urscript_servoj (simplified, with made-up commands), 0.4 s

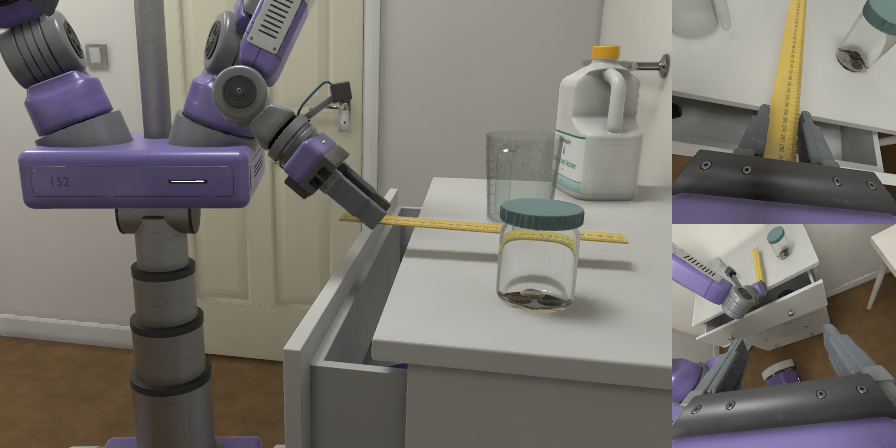R joints -9 20 -3 100 37 60 101, 456 -17 292, 4 77 -63, 92 -28 -28, 94. L joints 22 38 14 128 73 -74 158, 394 381 52, 16 76 -63, 98 -21 0, 36. Torso joints 324. Camera 1184 319 246, -97 2 -26, 2 100 0
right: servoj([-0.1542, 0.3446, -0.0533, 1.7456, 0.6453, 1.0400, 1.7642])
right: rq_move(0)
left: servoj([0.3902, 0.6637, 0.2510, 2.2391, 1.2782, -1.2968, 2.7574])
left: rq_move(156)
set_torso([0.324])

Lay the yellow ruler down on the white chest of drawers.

left: servoj([0.4204, 0.7621, 0.1891, 2.2234, 1.1514, -1.3127, 2.8474])
left: rq_move(254)
